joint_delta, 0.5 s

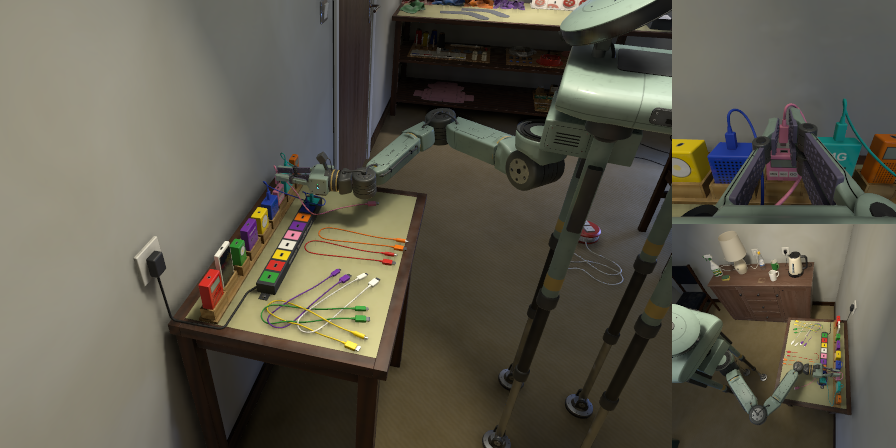R joints 38 87 -100 113 -9 -65 -83, 892 190 129, 98 19 -4, 19 -98 1, 12. Torso joints 604. Base. Camera 200 1275 872, 35 -73 -58, -90 -43 0

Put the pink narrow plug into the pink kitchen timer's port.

R498488488491488504504488 B500500500
